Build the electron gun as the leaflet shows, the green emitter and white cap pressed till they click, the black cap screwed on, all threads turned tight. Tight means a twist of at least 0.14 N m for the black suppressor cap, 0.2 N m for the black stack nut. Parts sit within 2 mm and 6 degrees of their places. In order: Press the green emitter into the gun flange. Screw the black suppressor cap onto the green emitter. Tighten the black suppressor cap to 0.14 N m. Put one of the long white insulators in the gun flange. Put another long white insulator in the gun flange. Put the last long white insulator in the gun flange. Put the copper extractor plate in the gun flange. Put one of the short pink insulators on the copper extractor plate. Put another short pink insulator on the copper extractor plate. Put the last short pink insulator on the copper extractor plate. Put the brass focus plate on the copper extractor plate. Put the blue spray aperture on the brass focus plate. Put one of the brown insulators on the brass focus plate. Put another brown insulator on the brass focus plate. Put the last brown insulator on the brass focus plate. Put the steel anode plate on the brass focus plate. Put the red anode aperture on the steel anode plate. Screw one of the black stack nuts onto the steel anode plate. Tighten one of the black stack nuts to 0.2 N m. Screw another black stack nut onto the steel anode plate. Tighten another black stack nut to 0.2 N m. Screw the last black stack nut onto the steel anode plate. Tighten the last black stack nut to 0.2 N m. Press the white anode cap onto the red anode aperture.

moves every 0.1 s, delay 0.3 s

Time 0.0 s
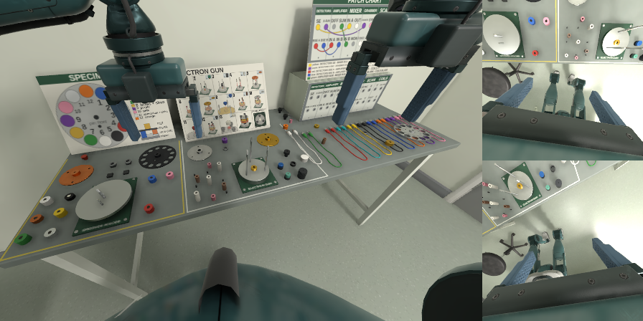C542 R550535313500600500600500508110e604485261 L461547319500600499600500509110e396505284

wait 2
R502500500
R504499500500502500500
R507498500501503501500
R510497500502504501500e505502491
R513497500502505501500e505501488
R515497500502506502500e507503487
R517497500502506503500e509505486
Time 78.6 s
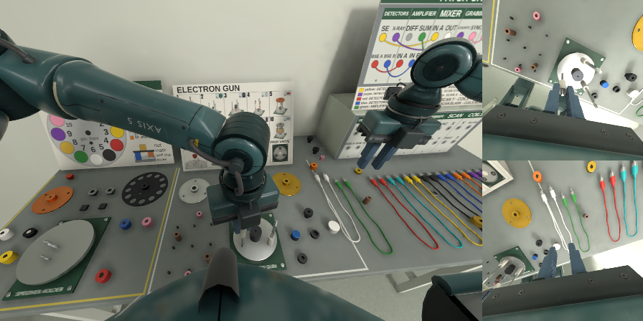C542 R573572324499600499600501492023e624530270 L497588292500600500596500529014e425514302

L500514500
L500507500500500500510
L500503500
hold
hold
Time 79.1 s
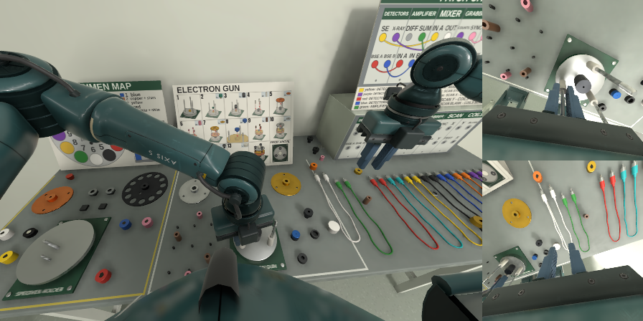C542 R573572324499600499600501492023e624530270 L497601292500600500596500529014e427522304

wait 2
L500491500
L500479500
L500465500
L500455500
L499456501e492476490
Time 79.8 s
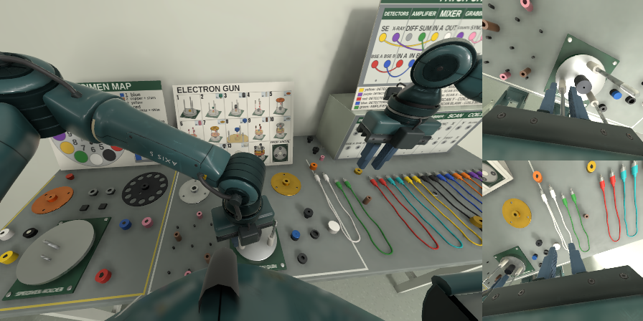C542 R573572323499600499600501492023e624530270 L497600292500600500596500529024e427522304

L495464502500499500500
L483473505500497500500
L469479508500495500500
L457486511500494500500
L449492513499493500503
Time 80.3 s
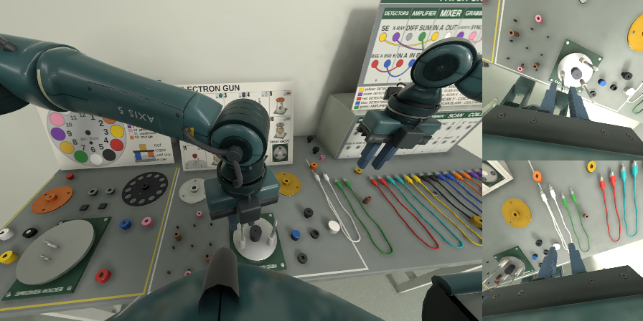C542 R573572324499600499600501492023e624530270 L496580292500600500595500530024e423511300

L445496514499493500500e448508474
L445499514500493501500e452508471
L445500514500493501500e455510468
L445501514500493501500
L444503514500493501500
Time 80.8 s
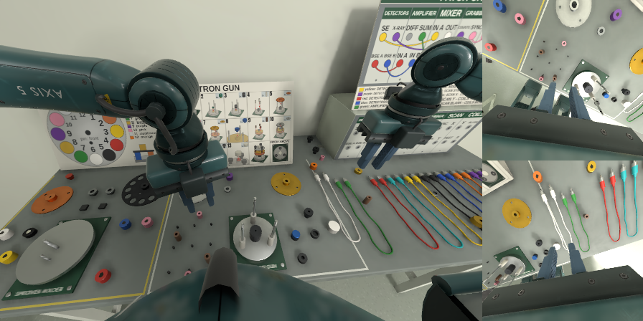C542 R573572324499600499600501492023e624530270 L474573298501600500592499540027e399512290

L445504514500493501503
L446505514500493500500
L446506515501493500500e477513466
L445507515500493501500
L445507515500493501500
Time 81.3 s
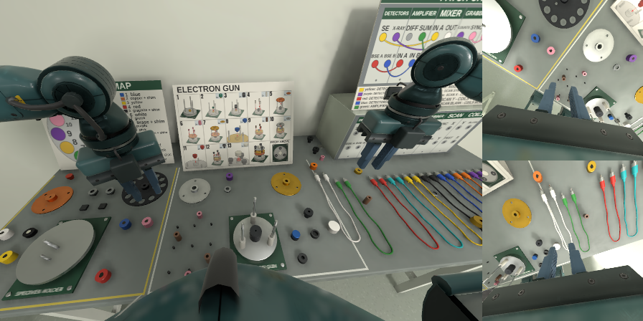C542 R573572324499600499600501492023e624530270 L445574305501600500586500551030e377519272

L446508514500492501500
L445509514500492501503
L446509514500493501500
L446510514501493501500
L446512514501493501500
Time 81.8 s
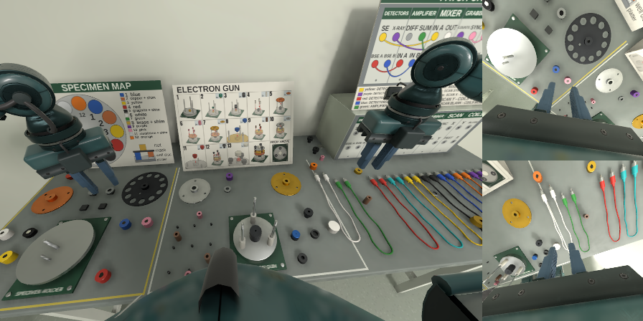C542 R573572324499600499600501492023e624530270 L416577313501600500578499562030e367527255

L447512514500493501500
L447514514500493500500e499502497
L447515515500493500504e501500503
L447516514500493501500
L449518514500494501500
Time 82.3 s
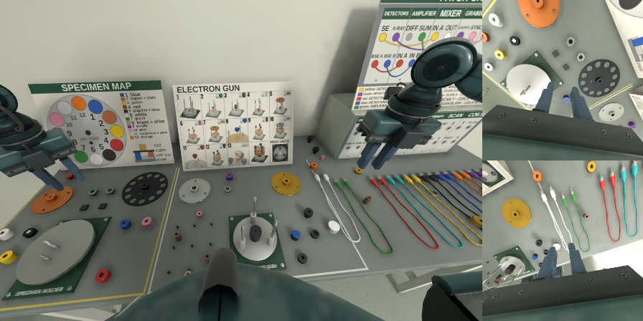C542 R573572324499600499600501492023e624530270 L387583320501600500569499572033e364532248

L451522514501494501500
L454525513501493501500
L462527511500494501500
L473526509500495501500
L485521506501496501500
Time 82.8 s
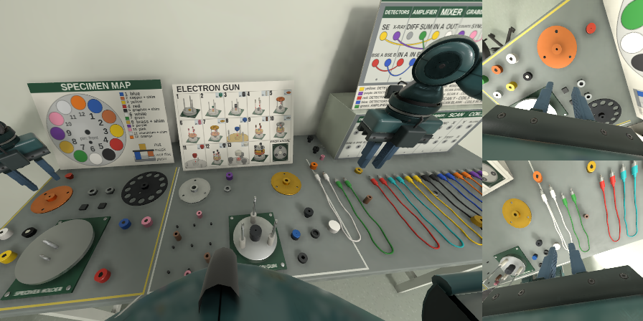C542 R573571324499600500600501492023e624530271 L360592327502600500560499580037e365533252

L494514503
L499507501
hold
hold
hold
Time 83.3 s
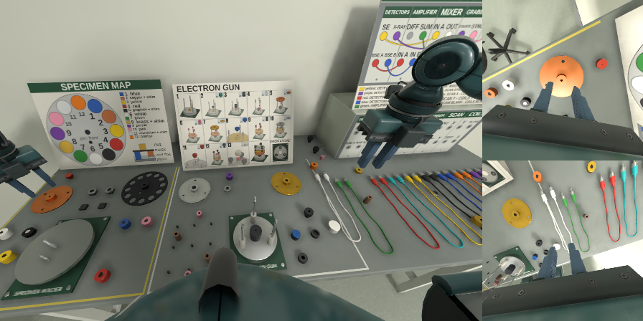C542 R573571324499600499600501492023e624530271 L347604330501600500553499585037e367537259

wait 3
L499506500500499499500
L498512500
L497517499
L497518499
L498515499
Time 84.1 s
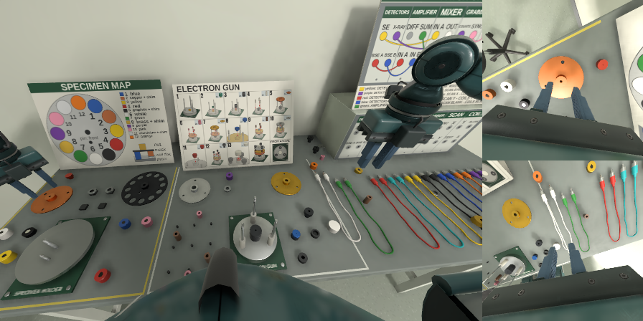C542 R573571324499600499600501492023e624530271 L347605330501600501553499585037e367537259

L499510500
hold
hold
hold
L500500500500500500463
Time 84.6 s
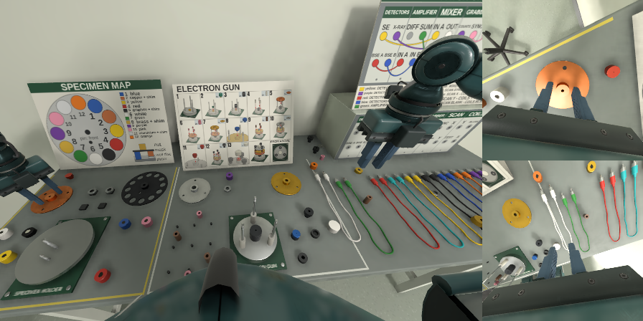C542 R573571324499600499600501492023e624530271 L346613330501600501552499585037e368540260

hold
hold
hold
hold
hold
hold
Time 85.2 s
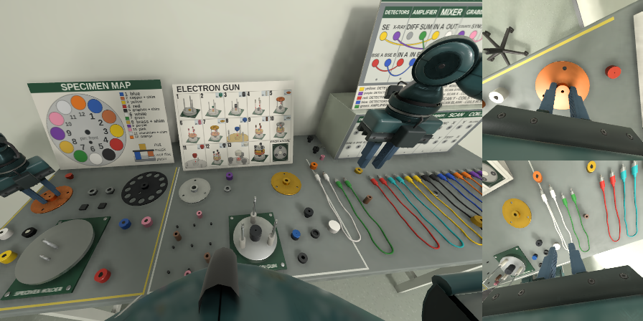C542 R573571324499600499600501492023e624530271 L346613330501600501552499585025e368540260

hold
L502492500500498500500
L505482499500497500500
L515471498500495500500e496487490
L526465495500493500500e494486486
L537466493500492500500e494488481
L543470491500491500500e495491483
L548473491500490500500
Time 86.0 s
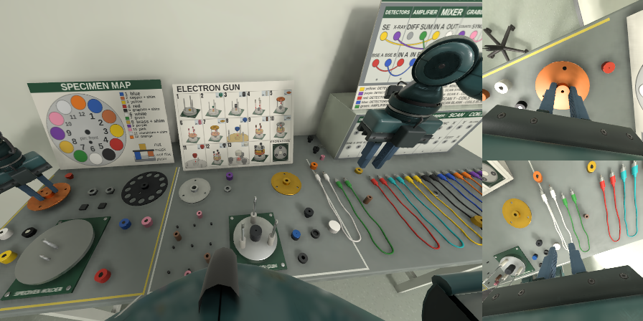C542 R573571324499600499600501492023e624530270 L348607329501600500549499587024e367538258

L551476490500490499500
L552478490500491499500
L552480490500491499500
L552482490500490500500
L553483489499490500500
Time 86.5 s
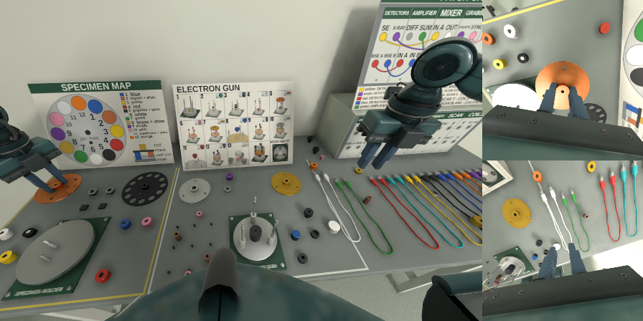C542 R573572323499600499600501492023e624530270 L371592325501600501534499594024e364533250

L554484489500491499500e504490510
L554485490500491499500e506487514
L553486490500491499500
L554487489499491499500
L554488489500491499500
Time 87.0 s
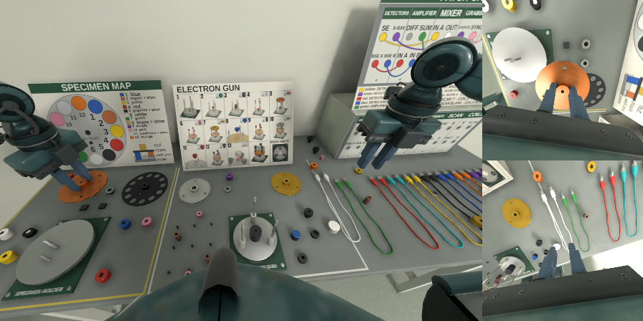C542 R573572324499600499600501492023e624530270 L398583319500600500517500599024e365531251

L554488490500491500500
L555489490500491499500e519482529
L554490490500490499500e523480530
L554491489500490499500e526481531
L554491489500491500500e530482532
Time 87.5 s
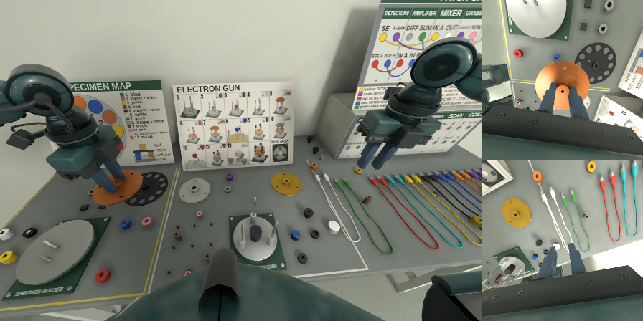C542 R573572324499600499600501492023e624530270 L427577314500600500500500600024e371524263

L554492489500491500500e534482532
L554493489500491499500e538482530
L555494489500491499500e541482528
L555495489499491499500e545484526
L555497490500490499500e548486524
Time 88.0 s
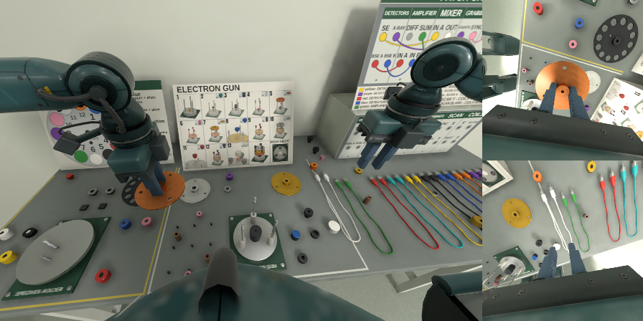C542 R573572323499600499600501492023e624530270 L455573308500600500483500599024e385514280

L555498490500490499500e550487521
L553501489500491500500e551490518
L552504490500491500500e551493514
L545508491500492499500e545497510
L535510493500494499500
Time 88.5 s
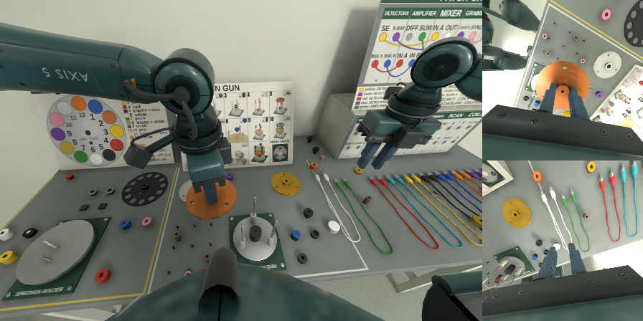C542 R573572324499600499600501492023e624530270 L484571302500600500466501594024e410506293

L520511496500496499500
L510510499500497500500
hold
hold
L500499500
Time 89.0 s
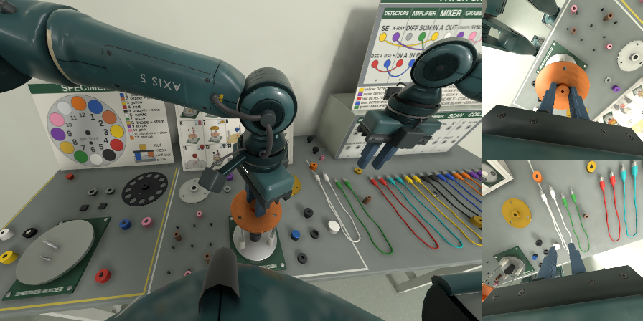C542 R573572324499600499600501492023e624530270 L505576298500600499455501589024e431505299

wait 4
L499500499
L499502499
L499503499
L500503500
L500503500
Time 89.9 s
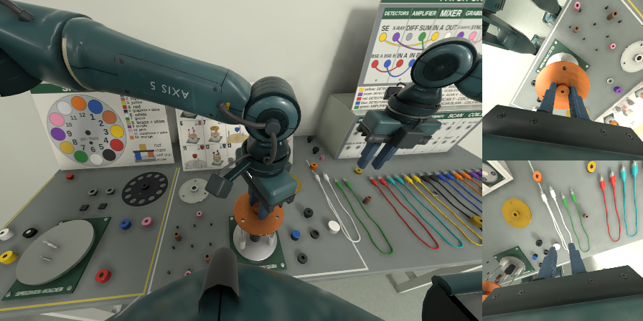C542 R573572324499600499600501492023e624530270 L505578298500600499453501588024e432505299

L500503500
L500502500
hold
hold
hold
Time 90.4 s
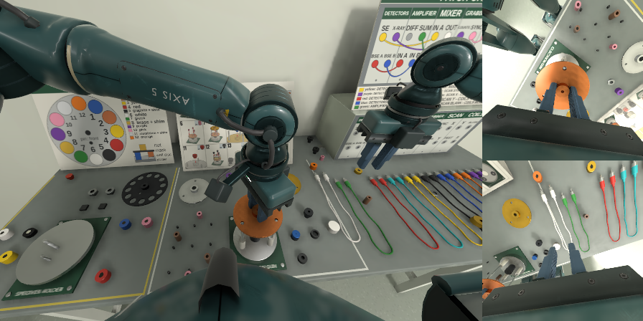C542 R573572324499600499600501492023e624530270 L505580297500600499453501588024e432506299

hold
L500506500
L500515500
L500527499
L500533499500501499500
L499531500
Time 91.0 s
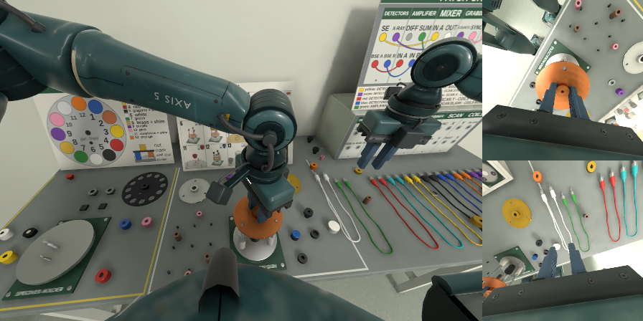C542 R573572324499600499600501492023e624530270 L505582298500600499453501588024e432507300

L499523500
L499514500
L499508500500500501510
L500503500500500501508
hold
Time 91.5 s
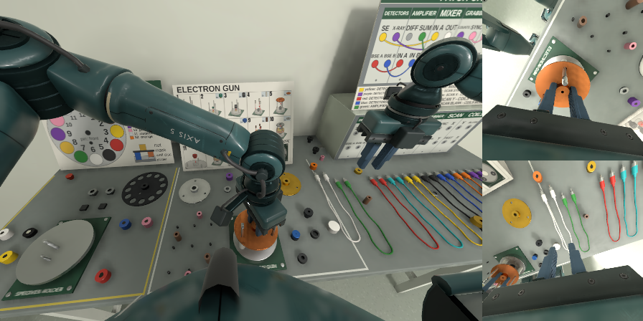C542 R573572324499600499600501492023e624530270 L505597298501600499454501589025e435514303

L500500500
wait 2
L500492500
L500481500
L500468500
L500461500
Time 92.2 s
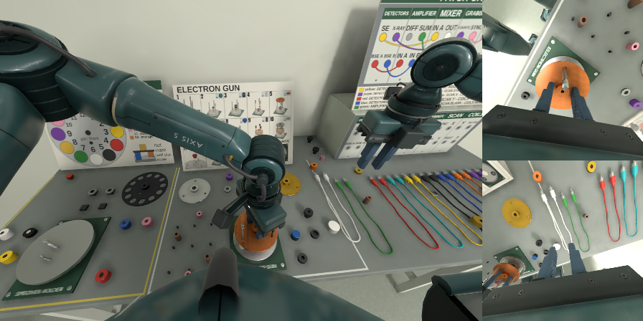C542 R573572324499600499600501492023e624530270 L505598298500600499454501589032e436515303

L498463501500502500500
L494472503500506500500
L482485508500513500500e479495495
L468497515500519500500
L459509519500524500500
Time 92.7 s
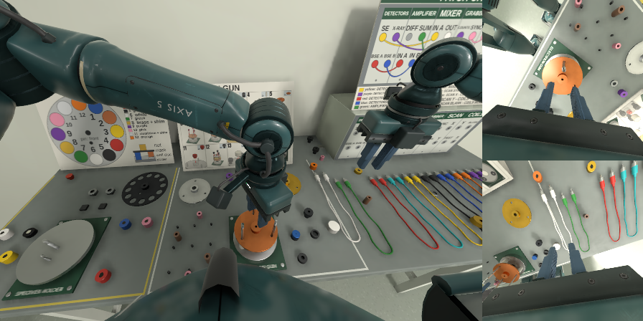C542 R573572324499600499600501492023e624530271 L505582298500600499455501589032e432508300

L455518520500527500497
L456524519500527500500
L458527519500527501500
L460531518500528501500
L464533516500527500500
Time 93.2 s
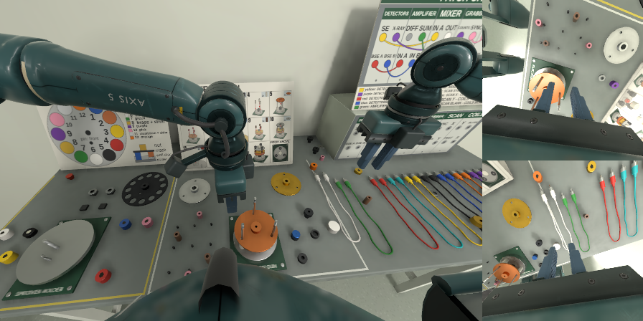C542 R573572324499600499600501492023e624530270 L488582305501600499489501599029e415512298

L473533512500524500500
L482530508501519501500
L491522504501512500500e498510500
L497514502500506500500e500505501
L499506501500503500500e502500501
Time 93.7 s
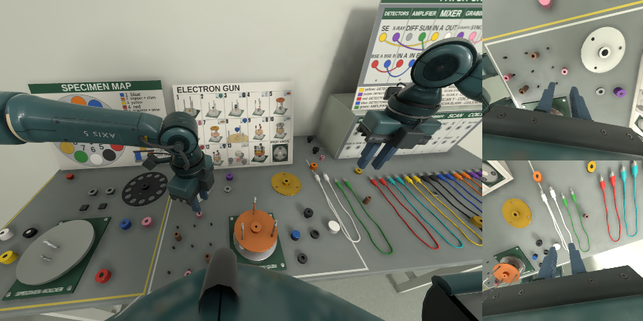C542 R573572324499600499600501492023e624530270 L469598314501600499536501593029e399525294

L500502500e500499500
hold
hold
hold
hold
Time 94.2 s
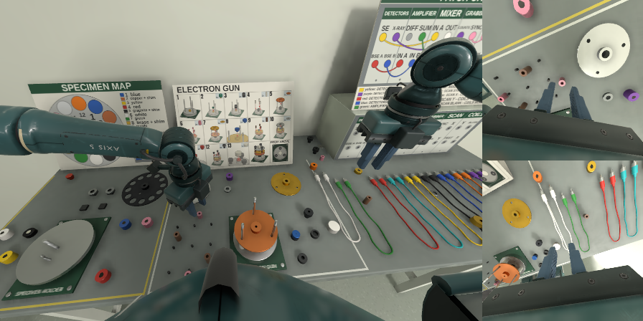C542 R573572324499600499600501492023e624530270 L466605315500600499548501588029e398527294

hold
L500505500
L500510500
L499515500
L499516500
L500513500
L500508500
hold
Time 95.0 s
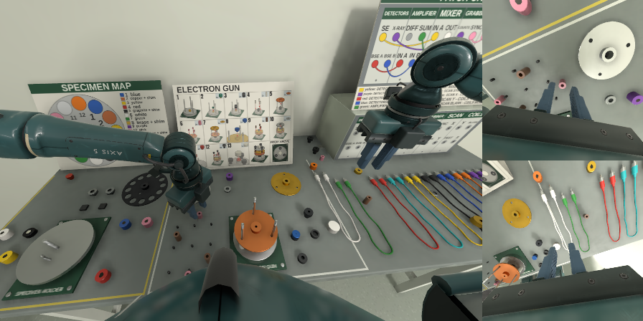C542 R573572324499600499600501492023e624530270 L466609315500600499547501588029e398529295

L500501500
L500500500500500500470
hold
L500500500
hold
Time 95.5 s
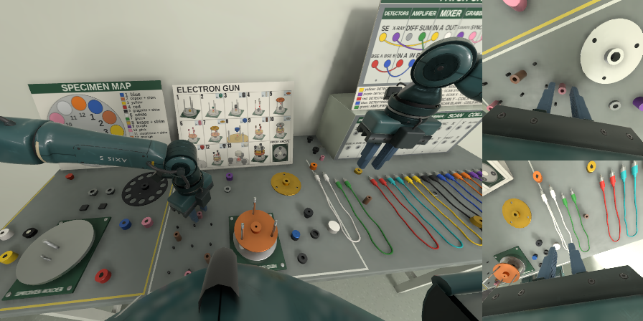C542 R573572324499600499600501492023e624530270 L466613315500600499547501588029e398532295

hold
hold
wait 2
L501492499
L503482498
L509469494
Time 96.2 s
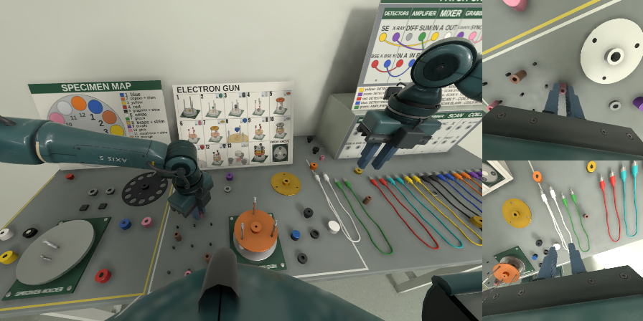C542 R573572324499600499600501492023e624530270 L466613315500600499547501588014e398532295

L516461488500499500500
L523458483
L527460479
L531463477e523474505
L533466476
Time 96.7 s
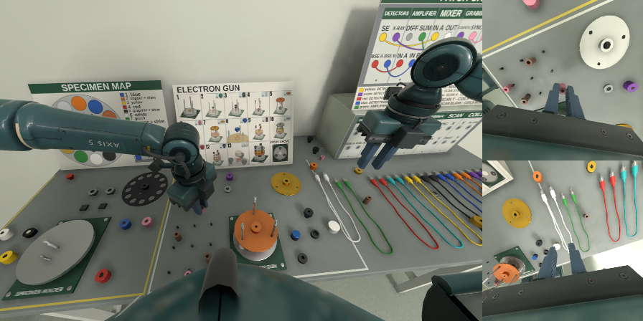C542 R573572324499600499600501492023e624530270 L471599312500600500547500588014e399526295

L534470475
L533474475
L529480478
L524487482
L516495488
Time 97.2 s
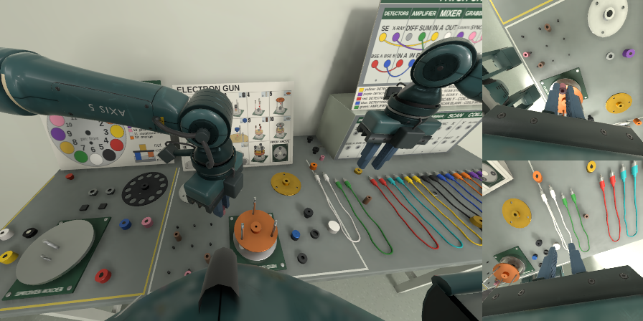C542 R573572324499600499600501492023e624530271 L488581299500600500547500588014e412514298

L509501493
L504502498
hold
hold
hold
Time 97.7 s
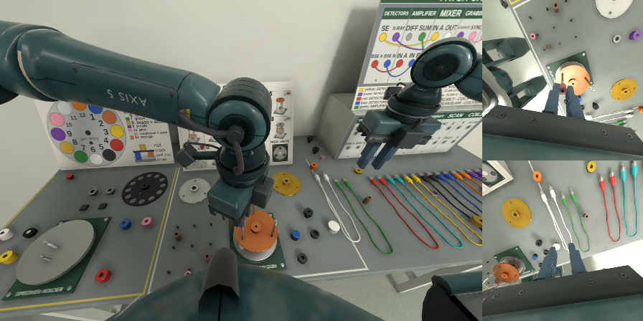C542 R573572324499600499600501492023e624530271 L497576292500600499547501588014e423509299

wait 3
L500502500
L500503500
L500504499
L500504499
L500504500
L500504500
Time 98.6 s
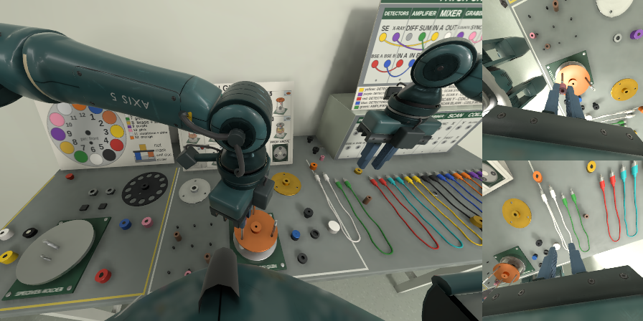C542 R573572324499600499600501492023e624530270 L497577292500600499547501588014e423510300

hold
L500501500
hold
hold
hold
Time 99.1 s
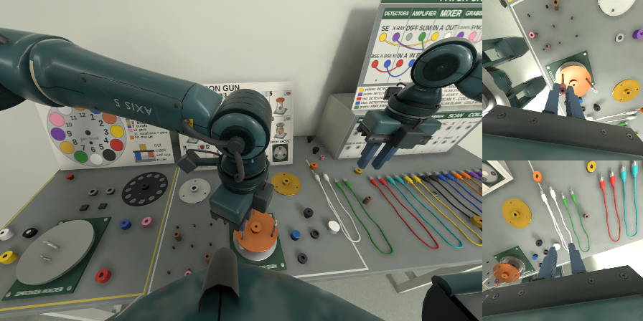C542 R573572324499600499600501492023e624530270 L497579292500600499547501588014e424510300

L500507500
L500515500
L500526500
L500532500e504513506
L500529500e505511505
L500522500
L500514500
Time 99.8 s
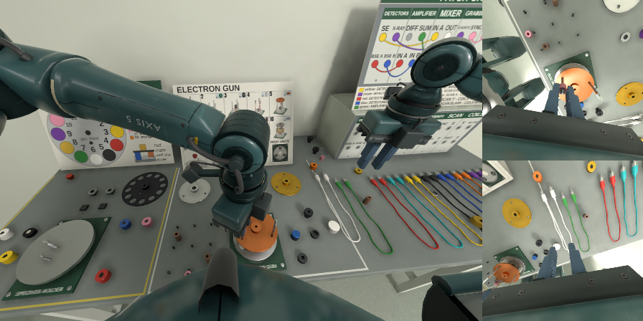C542 R573572324499600499600501492023e624530270 L497587292500600499547501588014e424513301

L500507500500500500510
L500502500500500500509
L500501500
hold
hold
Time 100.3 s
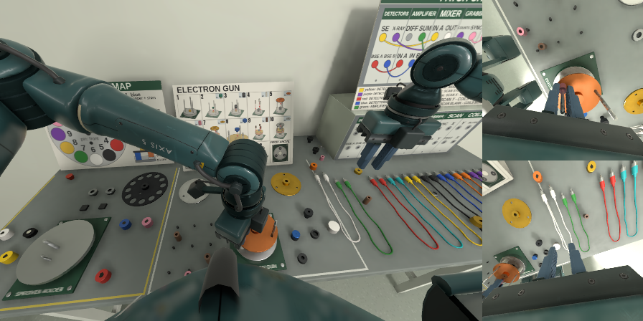C542 R573572324499600499600501492023e624530270 L497596292500600499547501588019e426518303

hold
R497493498 L500491500
R491487496 L500480500
R476485490 L500468500
R461488483 L499461500
R452493479500501500500 L493462501500502500500
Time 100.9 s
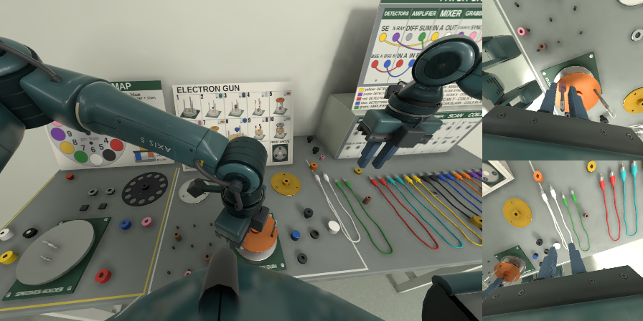C542 R572570323499600499600501492023e624530271 L497593292500600499547501588023e426518303

R449498478 L484467502500506500500
R449502478e478482527 L469474503500510500500
R449504478500500500503e473480529 L456479504500512500500
R448505478e468481531 L449484504500513500500
R448507478e463483532 L446487505500514501500
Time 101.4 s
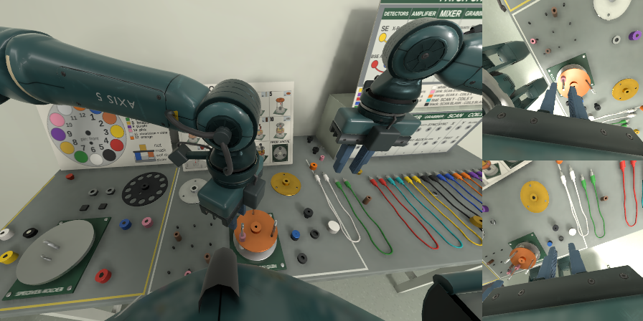C542 R550566314499600500600501491023e618524280 L493575292501600499552500585023e420510299

R449509478500501501500 L445490505500514501500
R449511478 L445492505500514501500e451512465
R449512478 L445493505500514501500
R449513479 L445495505500513501500
R450515480500501501500 L444497505500513500500
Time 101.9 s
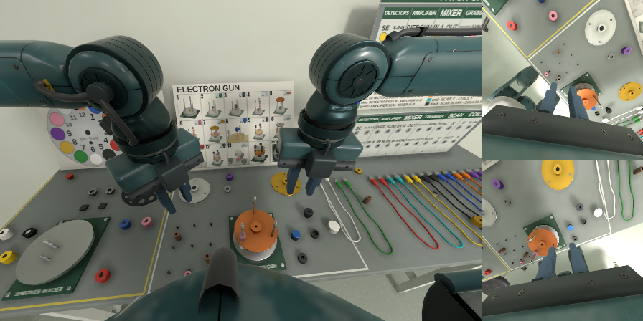C542 R522569302500600500600500490026e600513296 L465567295501600500571500570023e393513286

R450517480 L444498505499513501500
R451519479e439498513 L444499506500513501500
R452521480e440500509 L445500506500514501500
R453525481e442506506 L445503505500514501500
R455528482499501501503e443512502 L447505505500513501500
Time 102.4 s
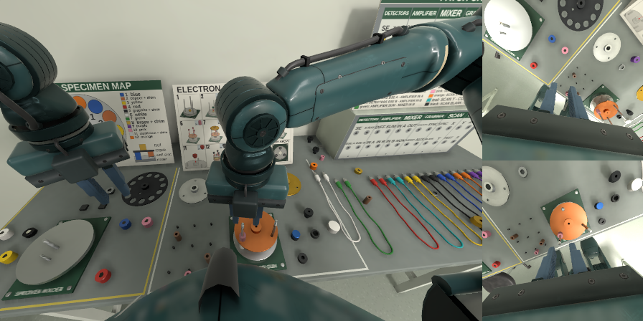C542 R496577291500600500599500489026e571509310 L436565297501600499586500551023e372523264

R459533484 L453509505500511501500
R464536486 L463511504500510501500
R474537490 L477511503500507501500
R484534495 L489509502500504501500
R492526498 L496506501
